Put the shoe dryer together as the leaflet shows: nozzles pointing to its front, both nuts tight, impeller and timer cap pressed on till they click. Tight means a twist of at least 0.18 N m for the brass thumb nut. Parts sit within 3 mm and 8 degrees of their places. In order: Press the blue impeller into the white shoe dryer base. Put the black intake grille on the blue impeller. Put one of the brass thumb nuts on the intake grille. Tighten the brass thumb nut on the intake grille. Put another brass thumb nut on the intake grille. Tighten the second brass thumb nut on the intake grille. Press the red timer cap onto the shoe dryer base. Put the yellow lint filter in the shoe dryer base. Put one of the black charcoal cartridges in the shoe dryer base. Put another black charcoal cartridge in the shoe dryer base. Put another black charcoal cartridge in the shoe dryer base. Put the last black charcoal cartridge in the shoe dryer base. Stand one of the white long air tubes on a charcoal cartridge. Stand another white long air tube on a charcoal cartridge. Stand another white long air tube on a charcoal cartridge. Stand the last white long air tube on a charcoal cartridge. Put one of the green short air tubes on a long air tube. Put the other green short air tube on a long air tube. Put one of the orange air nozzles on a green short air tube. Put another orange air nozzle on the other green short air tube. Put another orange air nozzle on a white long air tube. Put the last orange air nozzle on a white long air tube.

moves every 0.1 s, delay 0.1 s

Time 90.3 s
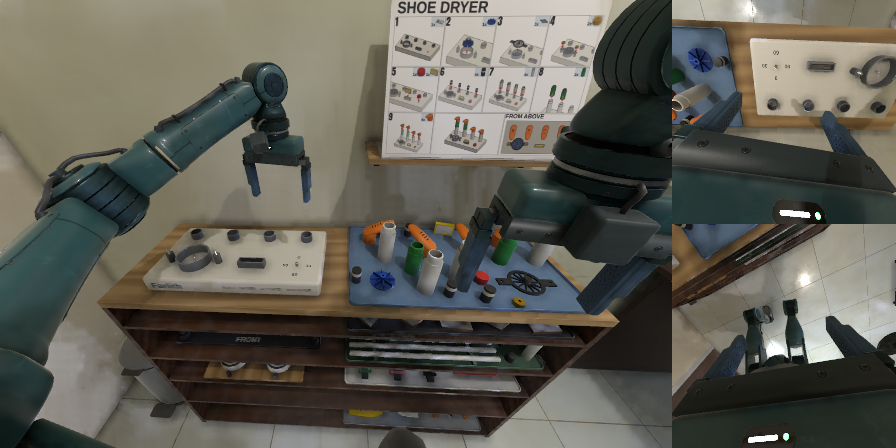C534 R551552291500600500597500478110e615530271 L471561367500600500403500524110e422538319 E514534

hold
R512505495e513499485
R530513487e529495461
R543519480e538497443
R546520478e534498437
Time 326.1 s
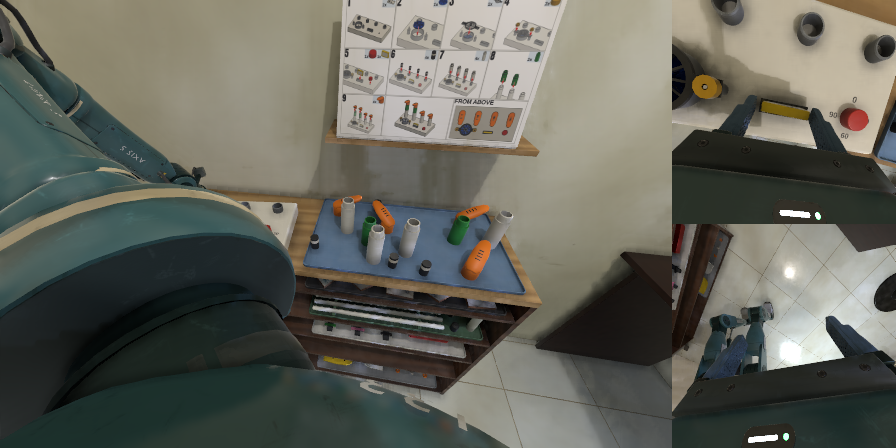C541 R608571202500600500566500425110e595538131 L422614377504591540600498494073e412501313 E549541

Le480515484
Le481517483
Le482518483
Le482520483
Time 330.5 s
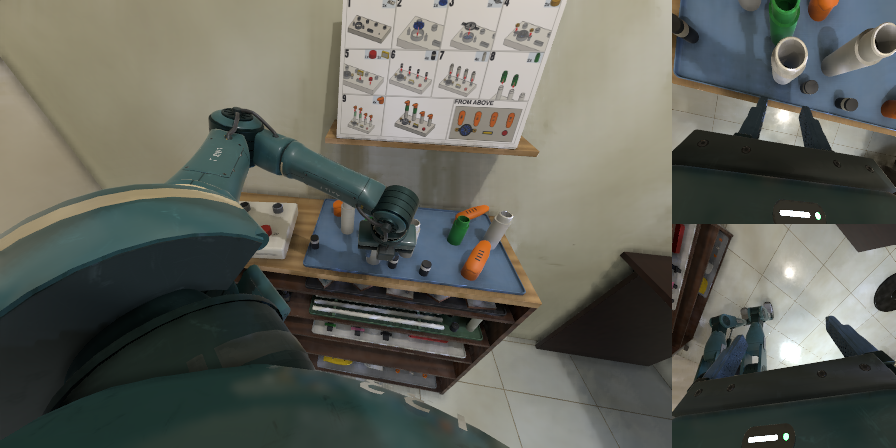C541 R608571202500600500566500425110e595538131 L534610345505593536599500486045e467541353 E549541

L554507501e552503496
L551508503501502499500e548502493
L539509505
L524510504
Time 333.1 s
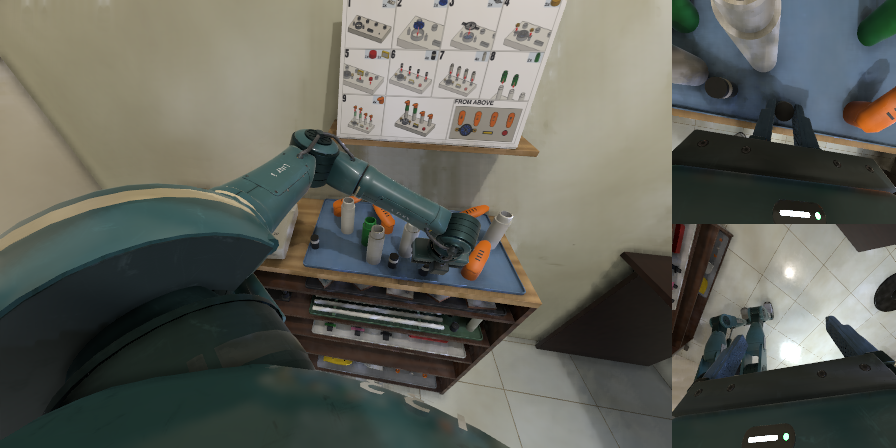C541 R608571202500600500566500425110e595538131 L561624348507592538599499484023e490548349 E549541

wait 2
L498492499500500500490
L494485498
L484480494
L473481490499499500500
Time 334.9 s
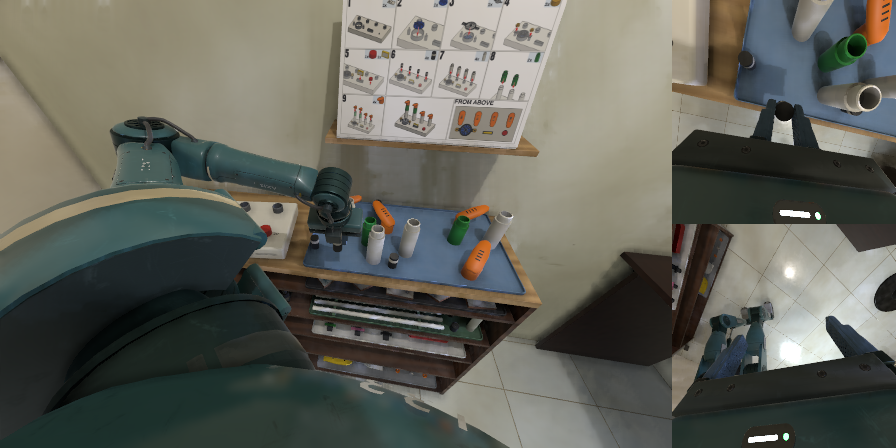C541 R608571202500600500566500425110e595538131 L500606356506593536599499487023e423541339 E549541

L449494526e458507458
L449494526500499500500e467507460
L449494526501499501500e473505463
L450495525501498500500e478503466
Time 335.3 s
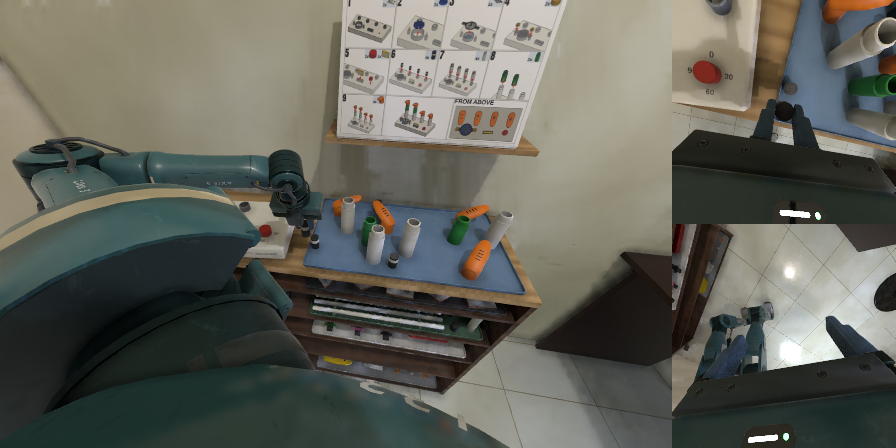C541 R608571202500600500566500425110e595538131 L476603368506593536599499488023e403544318 E549541

L450495525e483503470
L450496526e487503475
L449496526500499501500e490503479
L449498526e493503484
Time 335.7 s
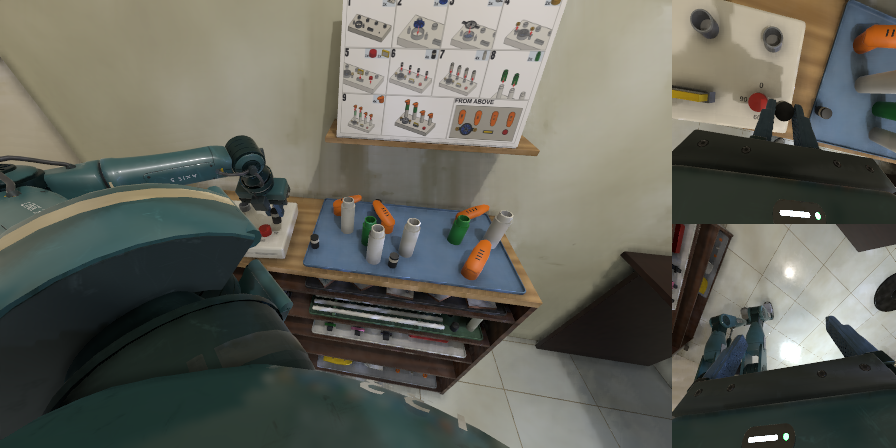C541 R608570202500600500566500425110e595538131 L458600378505593537599498490023e398544308 E549541

L450499525501499500500e496502489
L450500526501499500500e497503492
L449499526501499500500
L449500526501499500500
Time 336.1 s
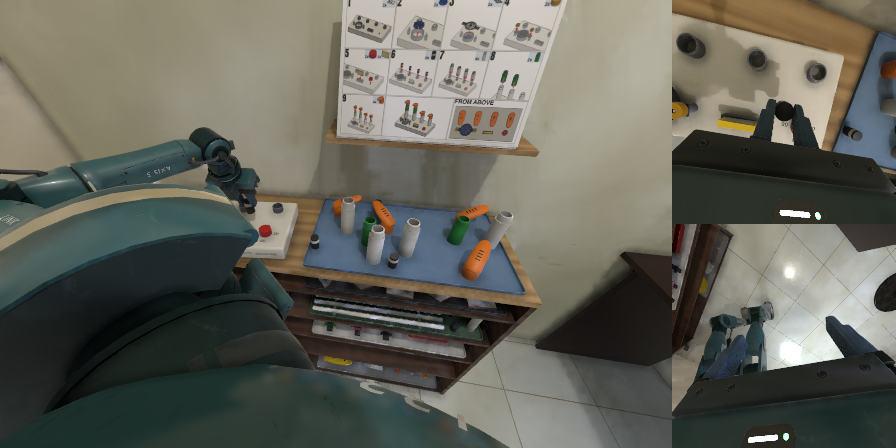C541 R608571202500600500566500425110e595538131 L434600390505593538600499491023e395546303 E549541

L449501525e501502502
L451503525502499501500e503505506
L452505525502498501500
L455507524
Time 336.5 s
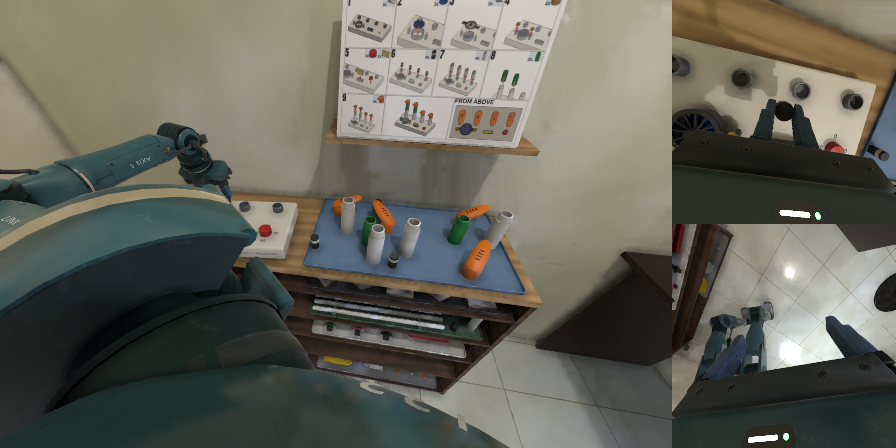C541 R608571202500600500566500425110e595538131 L413601401504592539600499493023e397547306 E549541

L465509518501499500500
L477509512
L489506505
L497502502
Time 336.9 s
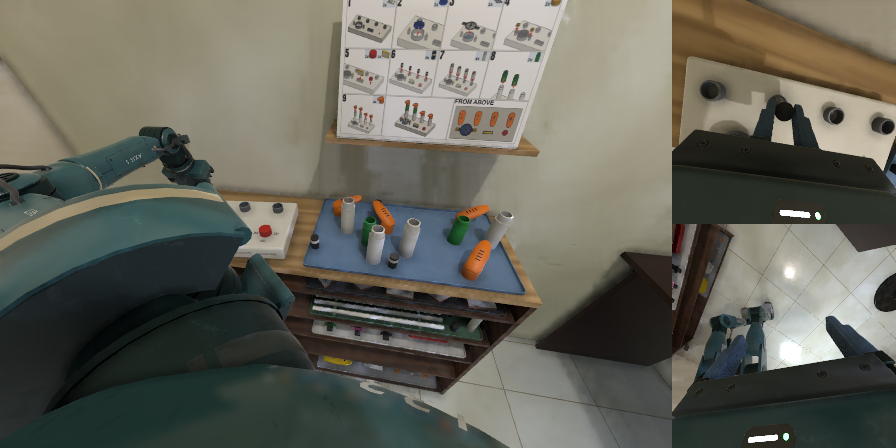C541 R608571202500600500566500425110e595538131 L400604407504591540600499494023e399547310 E549541

hold
hold
L501503500
L501506500
L501508500
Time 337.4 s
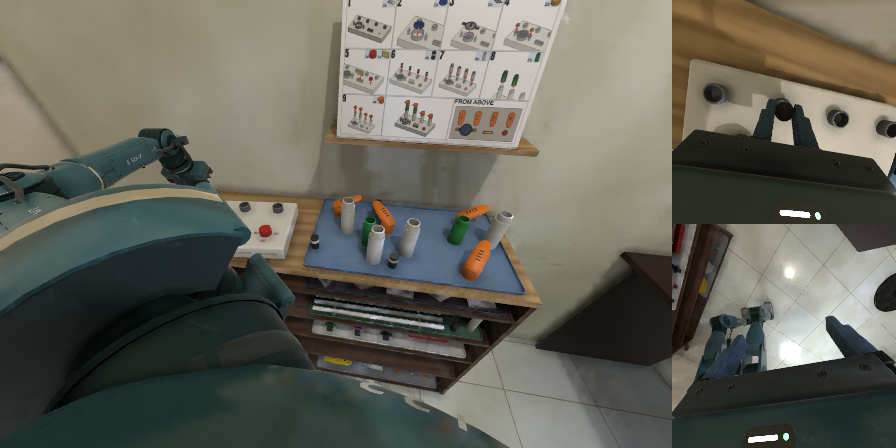C541 R608571202500600500566500425110e595538131 L400605408503591540600499494023e399547310 E549541

L500509500
L500509500e501506501
L500509500
L500509500
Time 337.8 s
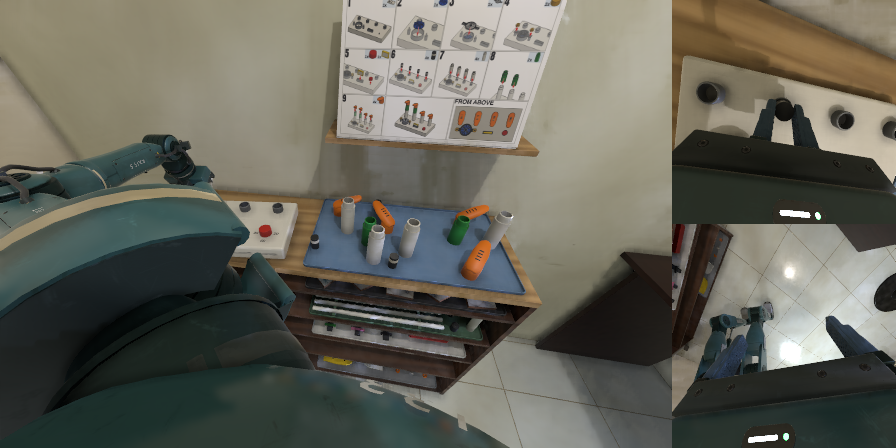C541 R608571202500600500566500425110e595538131 L400609408503591540600499494023e399549311 E549541

L500509500
L500507500
hold
L500502500
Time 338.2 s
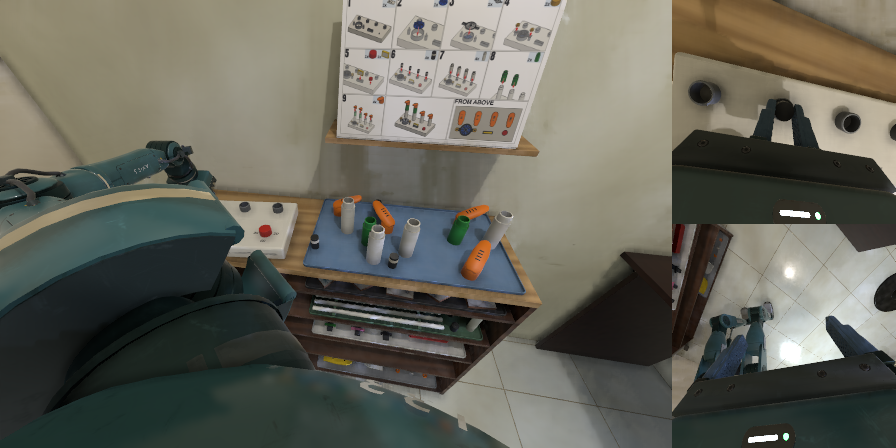C541 R608571202500600500566500425110e595538131 L400612408503591541600499494023e399549311 E549541

hold
hold
L500501500500500500515
L501500500
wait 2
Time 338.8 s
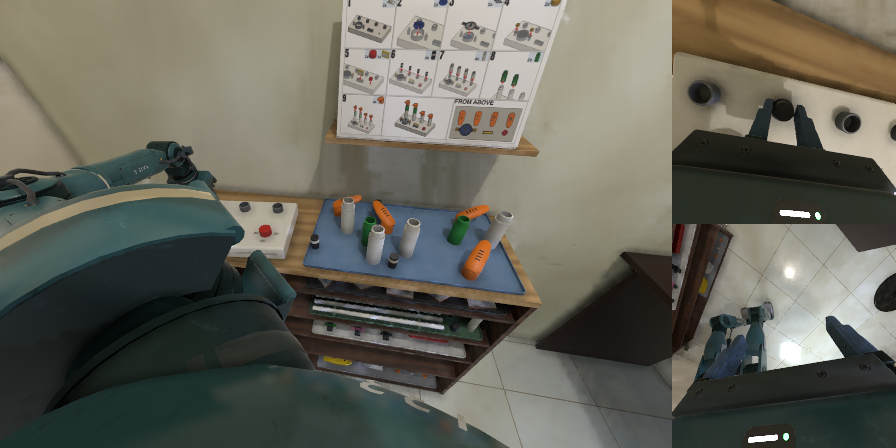C541 R608571202500600500566500425110e595538131 L400612408503591541600499494038e399549311 E549541

hold
hold
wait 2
L499491498
L500482496
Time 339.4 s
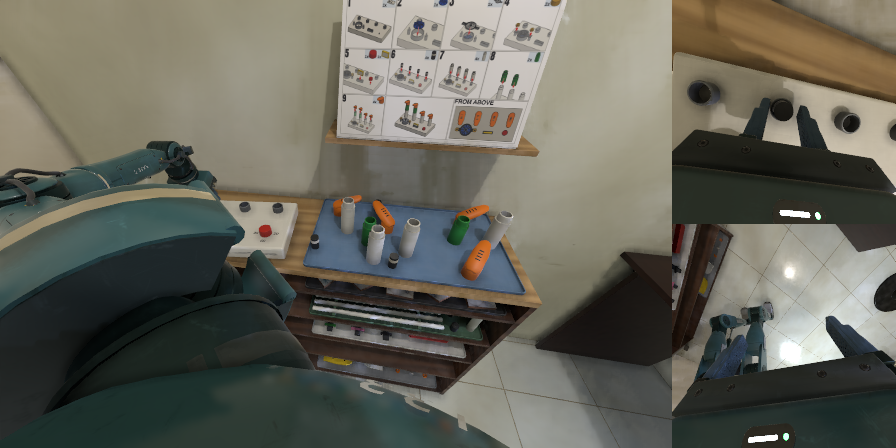C541 R608571202500600500566500425110e595538131 L400611407503591541600499494038e399549310 E549541

L503480494
L508482492500499500506
L519484486499497500500e494497488
L530485480499495500500e493497485
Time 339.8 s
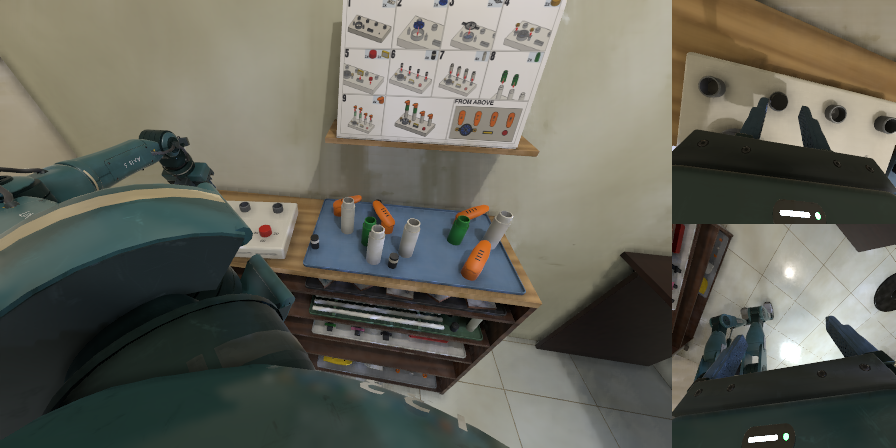C541 R608571202500600500566500425110e595538131 L403603403502591540600499496044e397547306 E549541

L541489476500494500500e493496484
L545494474500493500500e495496488
L547498474501493500500e497497492
L548500474502494500500e498499494
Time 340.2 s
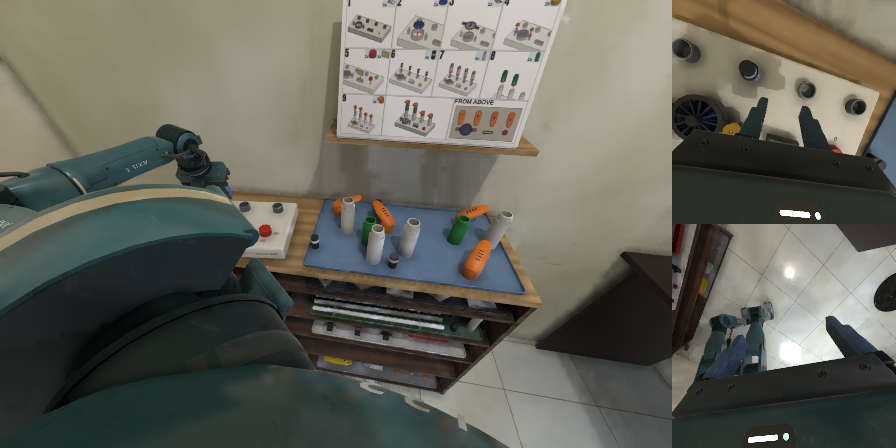C541 R608571202500600500566500425110e595538131 L419600394499591541600499504044e395546301 E549541

L548503474502494500500
L548503475502494499500
L548505476503494500500e502500508
L549505475503494500500e506502515
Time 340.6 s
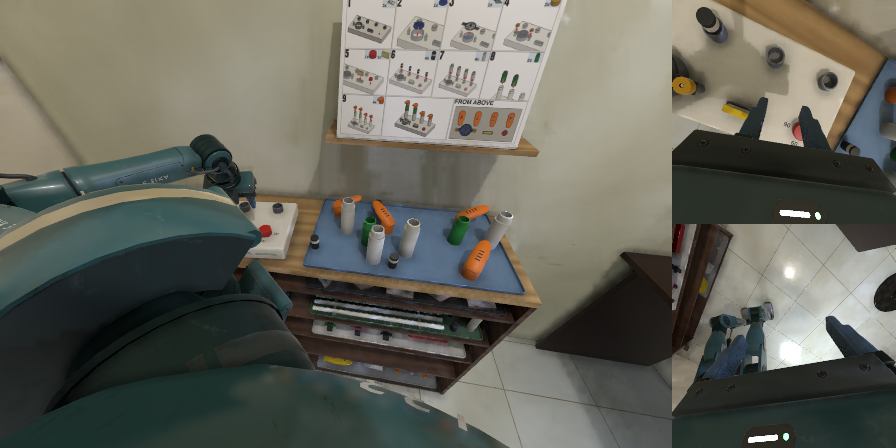C541 R608571202500600500566500425110e595538131 L442601382494590544599499514044e395545301 E549541

L548505475503494500500e508499521
L548505475504494500500e513499528
L547506475504494501500
L547505475504494501500
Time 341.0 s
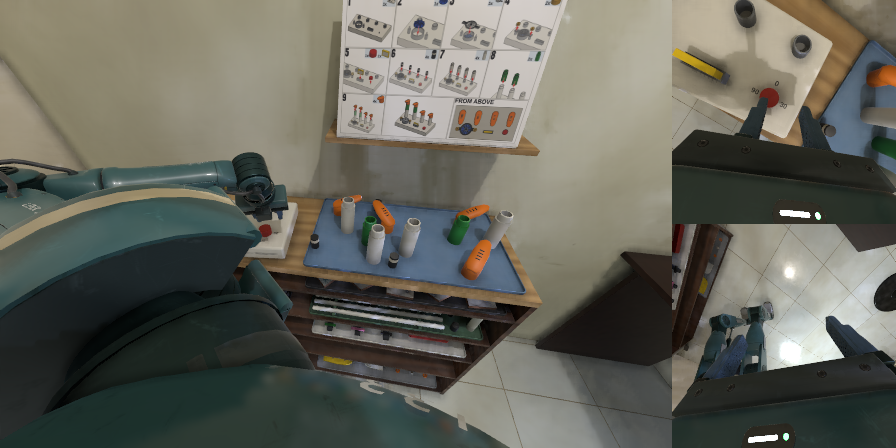C541 R608570202500600500566500425110e595538131 L459603373490587548598499522044e398545309 E549541

L548506474503494501500
L548506475503494500500
L547506476504494501500
L548506475504493501500
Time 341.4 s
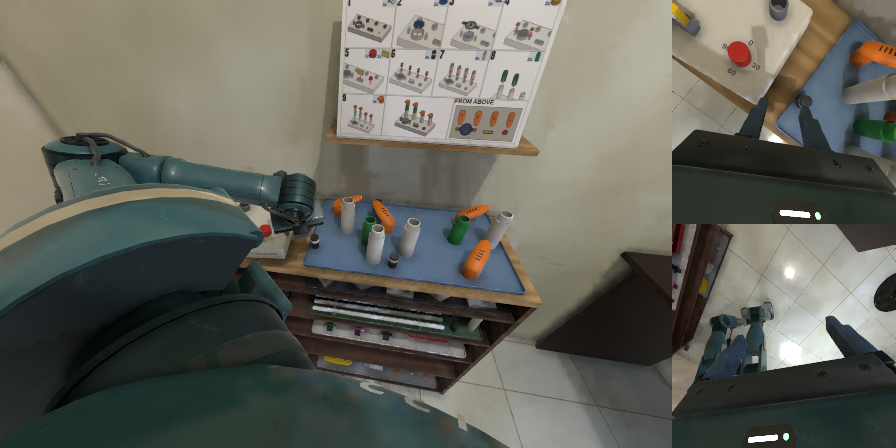C541 R608570202500600500566500425110e595538131 L481605361484584552595499531044e417542334 E549541

L548505475503493501500e572495547
L548505475503494501500e577495538
L549504476504494501500e581497529
L549505478504494501500
